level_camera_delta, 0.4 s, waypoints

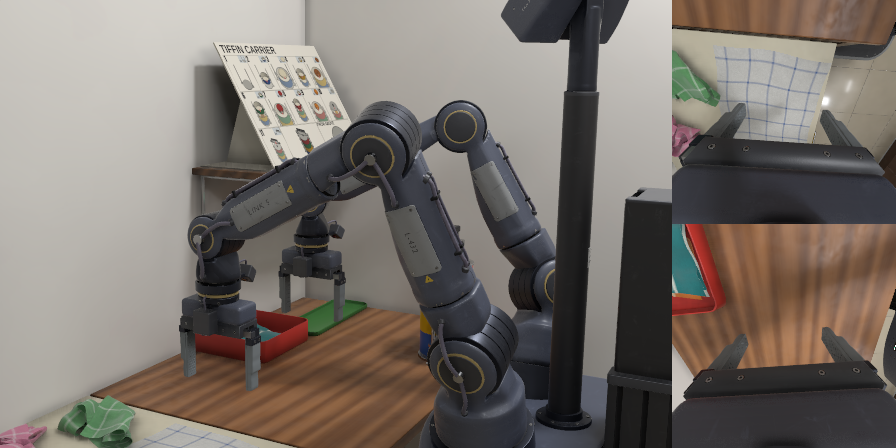R -45 478 1633, 0 100 0, 87 0 -48, 108. L -178 479 1279, 0 100 0, 87 0 -49, 109. Base. Camera 625, 0 18 98, 100 -1 0

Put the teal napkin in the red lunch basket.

done
